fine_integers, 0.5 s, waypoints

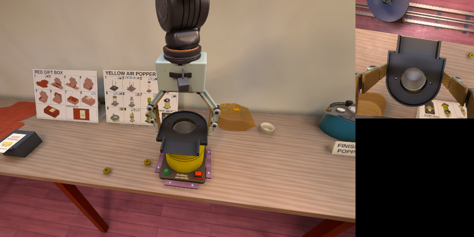R 595 399 183, 0 0 -100, 0 100 0, 158. Base. Camera 202 349 545, 77 13 -62, 14 -99 -3
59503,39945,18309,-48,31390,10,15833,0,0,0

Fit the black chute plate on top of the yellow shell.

59441,39897,16980,-48,31389,12,14913,5,1,0
